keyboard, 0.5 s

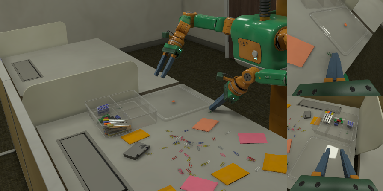R 18 544 1459, -52 74 -43, -62 2 78, 34. L 217 651 1311, -54 72 44, 19 -40 90, 0. Camera 668, -4 40 92, 100 10 0

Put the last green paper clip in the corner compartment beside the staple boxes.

R> a1 L> d30 w13 e3 l1
